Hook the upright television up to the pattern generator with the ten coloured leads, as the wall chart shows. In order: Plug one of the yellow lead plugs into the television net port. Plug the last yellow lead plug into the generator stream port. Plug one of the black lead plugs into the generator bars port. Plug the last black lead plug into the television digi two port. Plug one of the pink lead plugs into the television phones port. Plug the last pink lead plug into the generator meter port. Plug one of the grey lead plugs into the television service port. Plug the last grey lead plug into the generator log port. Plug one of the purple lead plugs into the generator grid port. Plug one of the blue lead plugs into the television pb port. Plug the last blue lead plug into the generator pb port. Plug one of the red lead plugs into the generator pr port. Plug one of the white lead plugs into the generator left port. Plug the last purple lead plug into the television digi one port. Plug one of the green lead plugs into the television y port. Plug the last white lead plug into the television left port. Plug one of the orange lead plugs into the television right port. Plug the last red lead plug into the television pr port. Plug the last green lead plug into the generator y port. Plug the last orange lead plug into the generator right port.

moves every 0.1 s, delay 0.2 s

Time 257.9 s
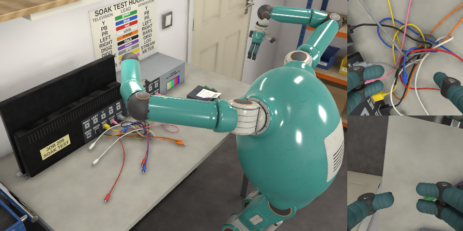C535 R599685646491600504459500409026t500478630i512521631m488521630e677634628 L453705546499600500561500421059t500545644i512469632m488468633e473649473

L491502483500492500500t500489490i500505500m500505500e502496487
L495501492t500491494i500504500m500504500
Lt500494498i500503500
L500501500t500495499
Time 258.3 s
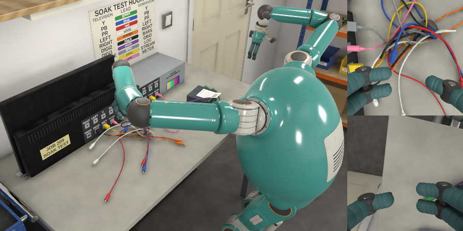C535 R599685646491600504459500409026t500478630i512521631m488521630e677634628 L449706536500600501578500437037t500531631i512477631m488477631e474648466

Lt500495500
L499503503504503500500t500493500i500504500m500504500
L497511508511507501500t500495500
L496517511517510501500t500496500i500503500
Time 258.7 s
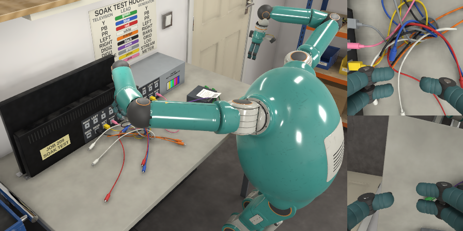C535 R599685646491600504459500409026t500478630i512521631m488521630e677634628 L448706536500600501577501437028t500525630i512479631m488479631e474648466

L495518512520511501500t500499499i500502499m500502499
L496519510520512501500t500493496i500506497m500506497
L497520508519513500500t500499499i500502499m500502499
L498519505516511500500t500495497i500505498m500505498
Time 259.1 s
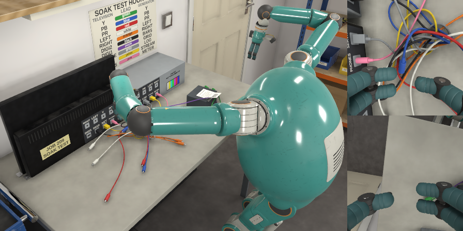C535 R599685646491600504459500409026t500478630i512521631m488521630e677634628 L447713542501597525567518428020t500520629i512483630m488483630e475654457

L498517502509506500500t500502502i500497502m500497502
L500513500503503500500
L500506501501501500500
hold
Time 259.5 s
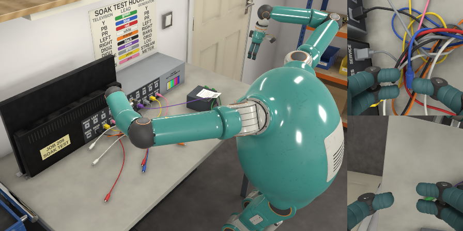C535 R599685646491600504459500409026t500478630i512521631m488521630e677634628 L446721544506590542557532424014t500517628i512485630m488485629e476659453

Li500499500
hold
hold
hold
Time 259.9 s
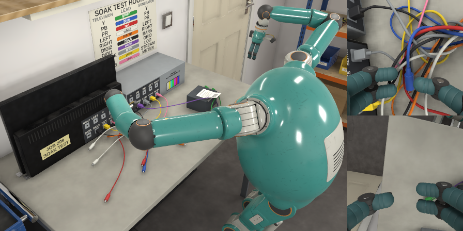C535 R599685646491600504459500409026t500478630i512521631m488521630e677634628 L446722544506590543557532424019t500519629i512483631m488483631e476659453

hold
L501503497501501499500
L501506496502502498500
L500508498501502498500
